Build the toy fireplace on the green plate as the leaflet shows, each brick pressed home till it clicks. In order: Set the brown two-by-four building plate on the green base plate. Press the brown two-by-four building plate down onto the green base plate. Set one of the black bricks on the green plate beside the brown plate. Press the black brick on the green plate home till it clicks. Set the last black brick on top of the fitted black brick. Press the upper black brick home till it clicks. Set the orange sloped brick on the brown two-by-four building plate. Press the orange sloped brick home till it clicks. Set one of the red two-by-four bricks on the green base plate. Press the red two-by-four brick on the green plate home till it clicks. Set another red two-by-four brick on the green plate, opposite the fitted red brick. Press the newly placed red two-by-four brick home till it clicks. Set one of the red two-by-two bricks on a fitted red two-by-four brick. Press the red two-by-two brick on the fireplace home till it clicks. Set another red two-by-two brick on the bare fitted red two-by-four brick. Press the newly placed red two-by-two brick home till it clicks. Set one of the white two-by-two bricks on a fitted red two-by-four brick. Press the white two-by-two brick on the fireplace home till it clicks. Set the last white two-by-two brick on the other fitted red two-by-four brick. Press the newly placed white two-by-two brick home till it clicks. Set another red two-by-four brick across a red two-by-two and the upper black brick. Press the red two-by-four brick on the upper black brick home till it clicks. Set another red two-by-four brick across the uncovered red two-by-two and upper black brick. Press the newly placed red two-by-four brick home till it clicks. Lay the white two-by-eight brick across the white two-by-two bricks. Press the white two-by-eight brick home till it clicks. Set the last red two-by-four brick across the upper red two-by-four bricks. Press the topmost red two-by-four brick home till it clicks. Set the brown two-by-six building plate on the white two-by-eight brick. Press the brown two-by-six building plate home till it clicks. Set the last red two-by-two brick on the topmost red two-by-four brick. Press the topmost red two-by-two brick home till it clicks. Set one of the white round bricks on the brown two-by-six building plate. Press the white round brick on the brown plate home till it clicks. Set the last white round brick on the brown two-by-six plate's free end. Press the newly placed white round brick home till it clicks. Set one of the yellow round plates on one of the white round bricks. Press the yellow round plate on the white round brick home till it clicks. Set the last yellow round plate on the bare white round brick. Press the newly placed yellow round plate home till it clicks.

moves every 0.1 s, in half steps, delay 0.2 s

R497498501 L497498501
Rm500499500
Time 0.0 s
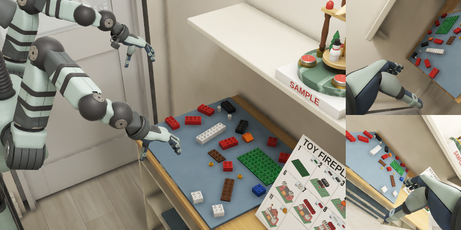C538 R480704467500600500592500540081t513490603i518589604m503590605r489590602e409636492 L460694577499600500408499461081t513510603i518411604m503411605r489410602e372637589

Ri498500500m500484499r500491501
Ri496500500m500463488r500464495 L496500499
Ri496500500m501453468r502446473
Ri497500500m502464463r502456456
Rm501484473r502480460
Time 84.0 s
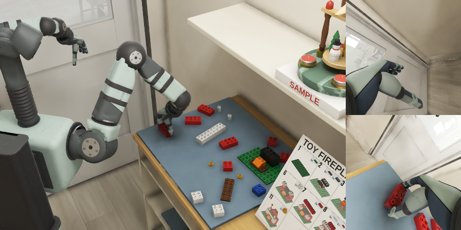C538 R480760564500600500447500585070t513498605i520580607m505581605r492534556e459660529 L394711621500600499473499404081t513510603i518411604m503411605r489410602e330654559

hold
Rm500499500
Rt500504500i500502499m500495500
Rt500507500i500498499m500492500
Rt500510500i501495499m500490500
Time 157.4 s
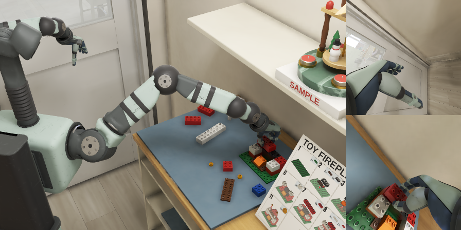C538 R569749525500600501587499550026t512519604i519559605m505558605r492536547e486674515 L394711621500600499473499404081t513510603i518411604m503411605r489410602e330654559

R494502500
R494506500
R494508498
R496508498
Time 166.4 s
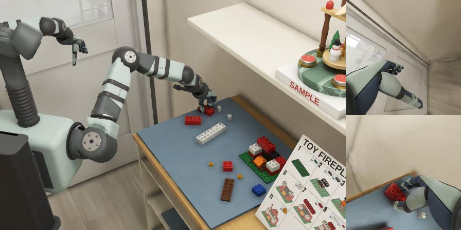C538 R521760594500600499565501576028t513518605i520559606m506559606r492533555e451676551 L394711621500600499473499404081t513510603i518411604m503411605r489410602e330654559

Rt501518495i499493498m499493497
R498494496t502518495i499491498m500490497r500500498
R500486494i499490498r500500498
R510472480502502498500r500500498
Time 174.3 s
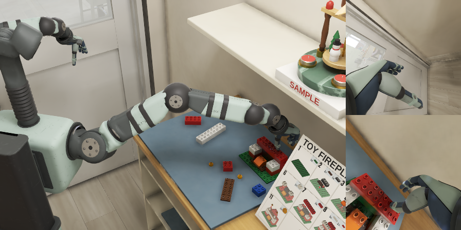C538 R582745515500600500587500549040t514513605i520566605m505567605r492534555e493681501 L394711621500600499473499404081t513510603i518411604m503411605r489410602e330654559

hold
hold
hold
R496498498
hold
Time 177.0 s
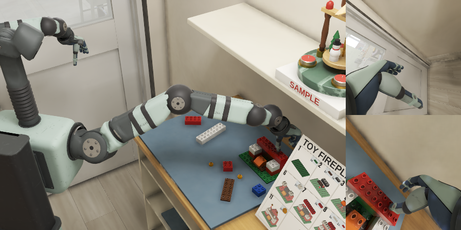C538 R583746515499600500587501549043t515510605i520566605m505567605r492534555e494682501 L395711621500600499473499404081t513510603i518411604m503411605r489410602e330654559

hold
hold
hold
hold
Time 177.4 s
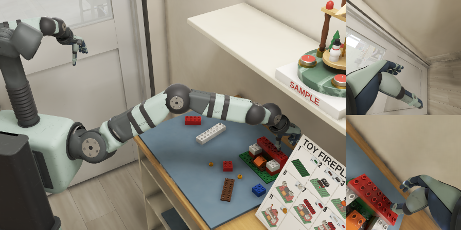C538 R583744515500600500587500549042t513512605i520566605m505567605r492534555e494682501 L394711621500600499473499404081t513510603i518411604m503411605r489410602e330654559

Rt500498501i500504501m500496499
Rt500491501i498511501m499485491
Rt500483500i495518500m499474476
Rt500481498i495518498m500475464
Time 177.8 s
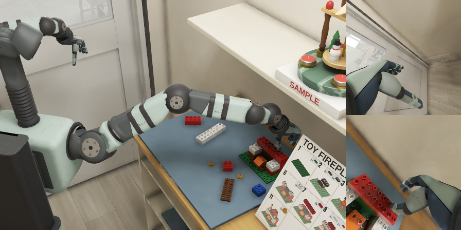C538 R583744515500600500587500549042t513511605i520567605m505566605r492534555e494682501 L394711621500600499473499404081t513510603i518411604m503411605r489410602e330654559

Ri495512497m501487470
Rt500493498i497505498m501495481
Rt500497499m500499493
Rm500499496
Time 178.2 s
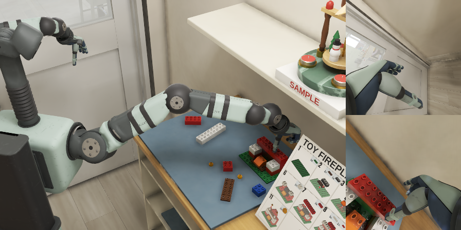C538 R583744515500600500587500549057t513493604i514588605m505538571r492534555e494682501 L394711621500600499473499404081t513510603i518411604m503411605r489410602e330654559

hold
Rm500500499
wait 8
R484494506500508500500t500507501i500497501
R468488518500520500500t500510498i500494501
R442482539500536500500t500513494i500491497e443448589
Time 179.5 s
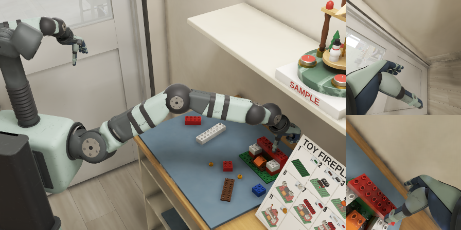C538 R583744515500600500587500549060t513490603i513588604m505537562r492534555e494682501 L394711621500600499473499404081t513510603i518411604m503411605r489410602e330654559

R416480555502552500500t500512489i500490492
R401488565500562498500t500511489i500492489
R395500567500566500500t500504493i500493488
R393512567500568500500t500504496i500497494
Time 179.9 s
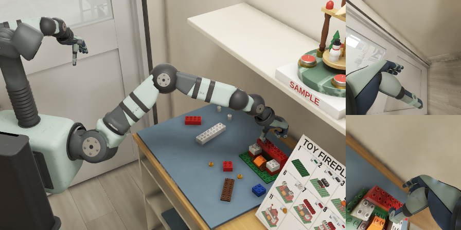C538 R572741523500600500597500525039t513504598i513576603m505537562r492534555e481671518 L394711621500600499473499404081t513510603i518411604m503411605r489410602e330654559

R395522567500568500500t500503498i500496496
R395528569500570500500t500502500i500499500
R397532569500568500500t500509499i501490497m500500498r500500499
R403532565500564500500t500501500i500499499m500500501r500500501e438530551
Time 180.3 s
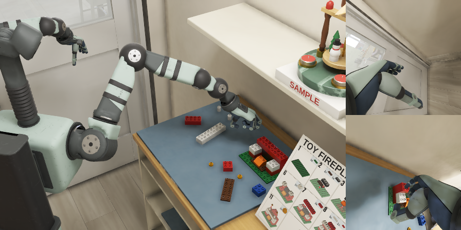C538 R552743537500600500598500481030t513510591i513570593m505537562r492534555e457667540 L394711621500600499473499404081t513510603i518411604m503411605r489410602e330654559

R413530557500558500500t500499500i500500499m500500501
R436522541500542500500m500500501r500500501
R460514524502526500500
R482506510502512500500
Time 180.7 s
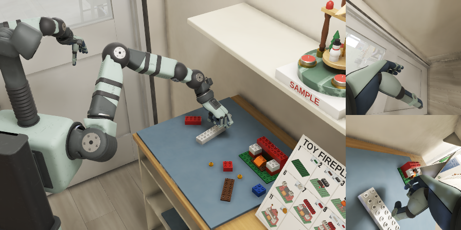C538 R528750553500600499574499433024t513514591i513566591m505536563r492534556e443673551 L394711621500600499473499404081t513510603i518411604m503411605r489410602e330654559

R494500502
hold
hold
hold
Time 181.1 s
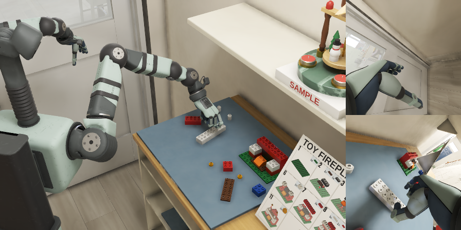C538 R523752556500600500566500424027t513512591i513566591m505537563r492534556e441674552 L394711621500600499473499404081t513510603i518411604m503411605r489410602e330654559

hold
R500500498
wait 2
R500498500
hold
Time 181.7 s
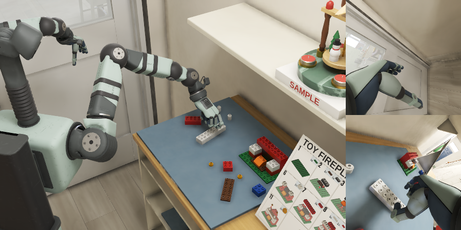C538 R523752556500600500566500425027t513512591i513566591m505537563r492534556e442674552 L394711621500600499473499404081t513510603i518411604m503411605r489410602e330654559

R498502498
R494522498500502502500
R492544500
R496542502
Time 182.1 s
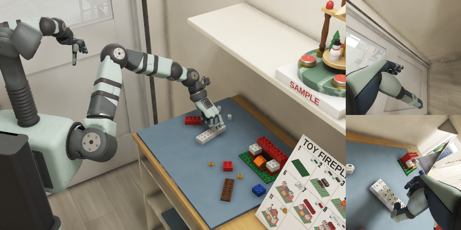C538 R523753557500600500566500424027t513512591i513566591m505537563r492534556e442674552 L394711621500600499473499404081t513510603i518411604m503411605r489410602e330654559

R498530500
hold
R496502498
R496498498
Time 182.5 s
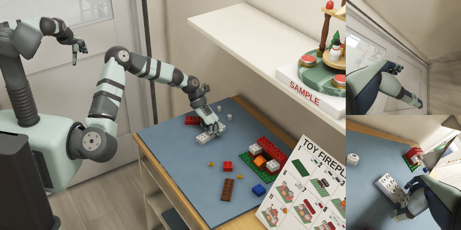C538 R523761557499600500565500424027t513512591i513566591m505537563r492534556e444677554 L394711621500600499473499404081t513510603i518411604m503411605r489410602e330654559

hold
Rt500502500i500499501
Rt501506500i501495501
Rt501509500i501492501
Rt501510500i501490500
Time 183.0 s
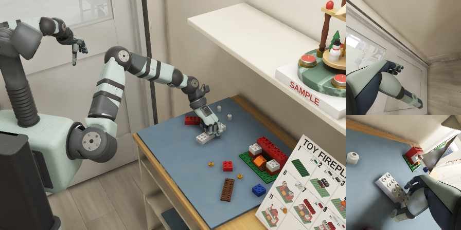C538 R523761557500600500565500424026t513513591i513566591m505537563r492534556e444677554 L394711621500600499473499404081t513510603i518411604m503411605r489410602e330654559

Rt501508500i501490500
Rt500502500i500499499
Rt499496499i500497498m500500499r500500499
Rt500498498i501496497m500500497r500500497
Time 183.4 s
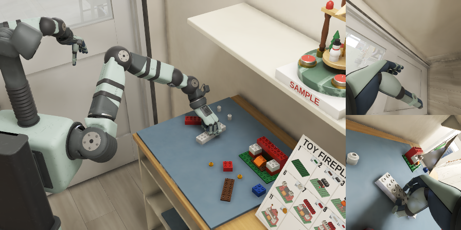C538 R523761557500600500565500424015t514520592i514559593m505537563r492534556e444677554 L394711621500600499473499404081t513510603i518411604m503411605r489410602e330654559

R498498498
R498490498t500503499i501495499m500500497
R500478496500498500500t500505499i500495499m500500497r500500498
R508464490500492498500i501494499r500500498
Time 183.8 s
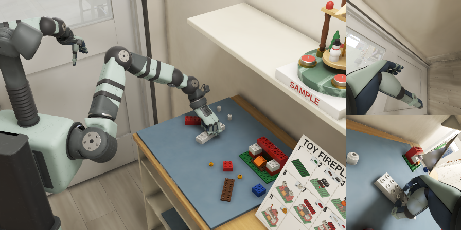C538 R523761557499600500565500424017t514517591i515557591m505537560r492534554e444677554 L394711621500600499473499404081t513510603i518411604m503411605r489410602e330654559

R518450480500482498500t500506498i501492498m500500497r500500498
R536440460500466500500i501491497r500500498
R552436444500450500500m500500497r500500498
R563434431500440500500e520464462
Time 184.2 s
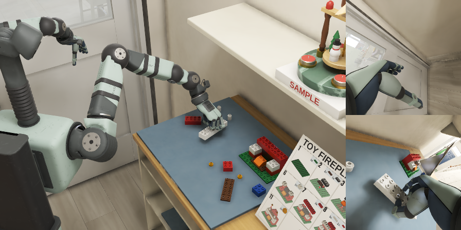C538 R526753554500600500573500431016t514518591i514557592m505537557r492534551e443674552 L394711621500600499473499404081t513510603i518411604m503411605r489410602e330654559

R569436425500434500500t500506497m500500498r500501498e538462450
R571446423500432500500e555462436
R571456423500432500500e571466421
R571472425500432500500i502491496m500501499r500501499e583478411
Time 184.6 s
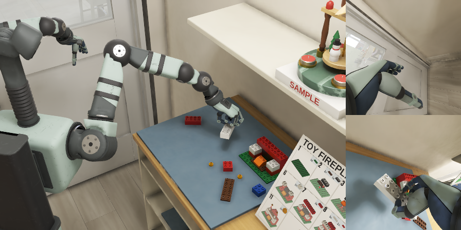C538 R540740539500600500596500471016t514518591i514557592m505537554r492534549e447665543 L394711621500600499473499404081t513510603i518411604m503411605r489410602e330654559

R571486425500432500500
R567504427498436500500
R559520435498442500500
R542536454500458498500
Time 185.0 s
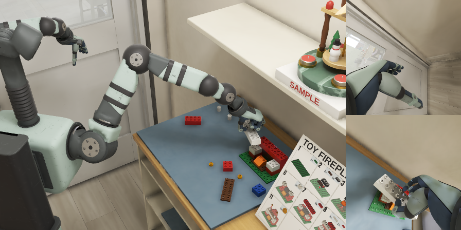C538 R557735523500600500598500521016t514518591i515557592m505538553r492535548e465660524 L394711621500600499473499404081t513510603i518411604m503411605r489410602e330654559

R524546472500474498500
R508540488
R498530496
R496516498500500500500
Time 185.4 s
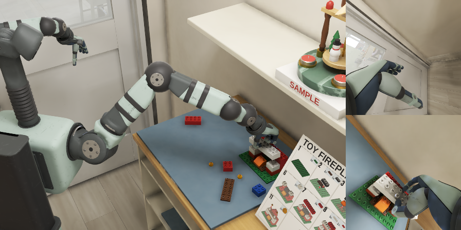C538 R565745514500600500588500547017t514518591i515557592m505538553r492536548e481667508 L394711621500600499473499404081t513510603i518411604m503411605r489410602e330654559

hold
hold
hold
R498496500506500502500
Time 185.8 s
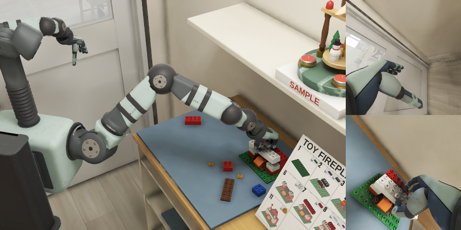C538 R565748514500600500588500548017t514518591i515557592m505538553r492536548e483669508 L394711621500600499473499404081t513510603i518411604m503411605r489410602e330654559

R500496500512500506500
R502498498514500506500
R502498498514500506500
hold
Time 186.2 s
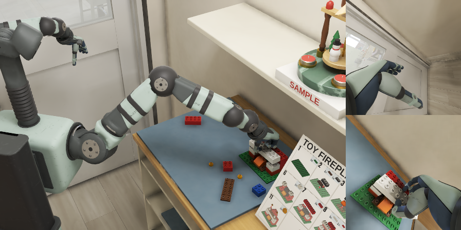C538 R566748514497600505588500548017t514518591i515557592m505538553r492536548e484669505 L394711621500600499473499404081t513510603i518411604m503411605r489410602e330654559

R498498500
hold
hold
R498502498500502500500
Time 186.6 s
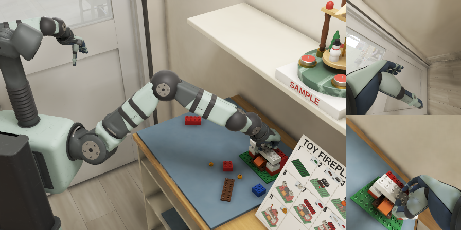C538 R566748514495599510588500548017t514518591i515557592m505538553r492536548e485670501 L394711621500600499473499404081t513510603i518411604m503411605r489410602e330654559

R498506498
R498506500
R498502500
R498500498
